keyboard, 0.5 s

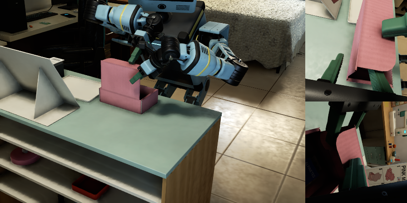R -68 519 1426, -43 57 -70, -30 -82 -49, 0. L -43 572 1369, -59 72 36, 53 0 85, 50. Base. Camera 726, 1 44 90, 100 -3 0

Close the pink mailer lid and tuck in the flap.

L> d50 r11 s3 k3 l1 z6
